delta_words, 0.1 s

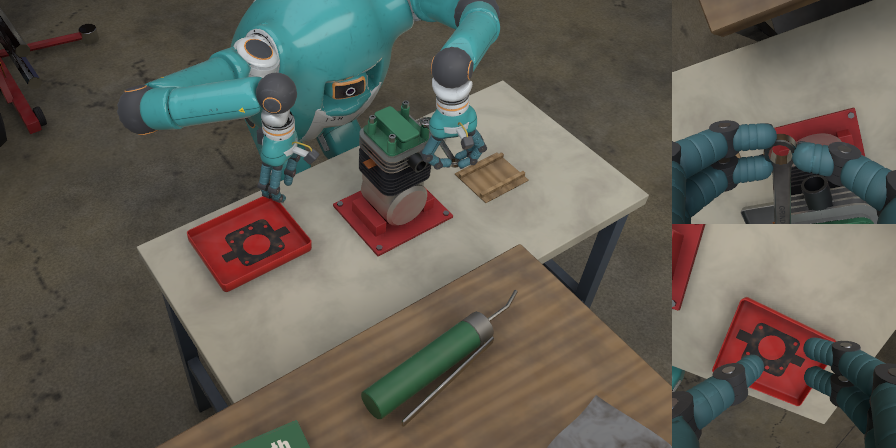R -113 1100 1072, -1 100 0, -46 -1 -89, 28, tips 0 -23 145, 12 22 147, -12 22 147. L 227 1070 1099, 12 99 -3, -97 11 -22, 11, tips 0 14 129, 12 -13 131, -12 -14 131. Base. Camera 1374, 0 75 66, 100 1 0

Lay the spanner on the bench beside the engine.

R left 1 away 1 tipaway 0 close 1t500500500i500500500m500500500 L left 14 up 1 away 2 cw 2 close 11t500491494i500511495m500514491 B500500500
